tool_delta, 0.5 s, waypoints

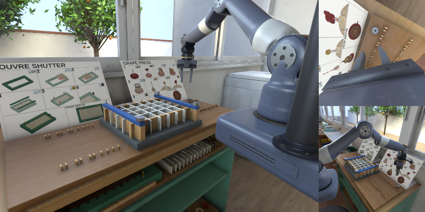R 163 162 1067, 0 100 -1, 98 -1 -18, 40. Base. Camera 317, 0 29 96, 100 -2 0

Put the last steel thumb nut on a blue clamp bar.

R539527581499501464500
